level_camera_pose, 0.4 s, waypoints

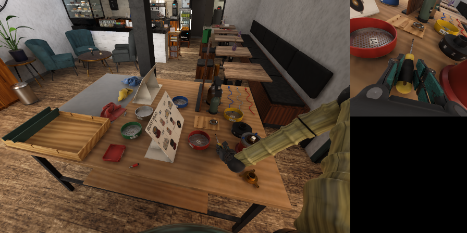R 301 774 593, 0 57 82, 100 0 0, 32. Base. Head -16 40. Camera 817, 0 64 77, 100 0 0
R575694398500557582600500500032 B500500500 E500500

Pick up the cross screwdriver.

R576678398500562579600500500000
